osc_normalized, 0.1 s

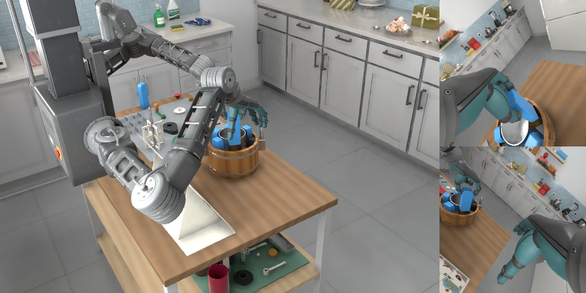R 401 -400 394, 0 0 -100, 98 17 0, 96, tips 15 -12 123, 21 106 124, 4 106 125, -13 107 122. L 549 -107 275, 0 1 -100, -90 44 0, 42, tips 15 -18 124, 23 -74 125, 6 -74 125, -10 -42 56. Base. Camera -254 -1375 1035, 43 74 -51, 85 -53 -6

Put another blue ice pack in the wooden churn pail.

[0.000, 0.000, 0.000, 0.000, 0.000, 0.000, -1.00, 0.000, 0.000, 0.000, 0.000, 0.000, 0.000, 0.000, 0.000, 0.000, 0.000, 0.000, 0.000, 0.000, 0.000, -0.097, 0.000, 0.000, 0.000, 0.43, 0.000, 0.000, 0.000, 0.000, 0.000, 0.000, 0.000, 0.000, 0.000, 0.000, 0.000, 0.000, 0.000, 0.000, 0.000]
